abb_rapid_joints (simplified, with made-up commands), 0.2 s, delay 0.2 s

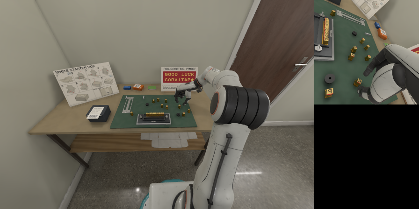R joints 19 22 86 19 77 -109, 665 -64 72, 1 2 -100, 60 80 3, 18, tips 21 39 177, 23 94 178, 8 62 106, -14 57 93, -31 55 85. Torso joints 313. Base. Head -3 40. Camera 27 152 590, 77 -3 -64, -4 -100 0
MoveAbsJ [19.4,21.6,86.2,19.2,77.0,-109.3], v10, fine, tool0;
g_MoveTo 17.7;
Set_thumb [21.3,38.9,176.8];
Set_index [23.1,94.1,178.3];
Set_middle [7.7,61.7,105.6];
Set_ring [-14.2,57.1,93.5];
Set_little [-30.5,55.4,84.8];
Set_torso [313.3];
Set_base [0.0,0.0,0.0];
Set_head [-2.5,39.9];

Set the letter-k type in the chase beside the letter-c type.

MoveAbsJ [19.0,20.9,90.5,22.5,71.5,-108.4], v100, fine, tool0;
g_MoveTo 17.8;
Set_thumb [21.5,38.9,177.1];
Set_index [22.9,94.3,178.3];
Set_middle [6.7,61.7,105.6];
Set_ring [-14.2,57.1,92.9];
Set_little [-30.2,55.4,84.8];
Set_base [0.2,0.1,0.0];
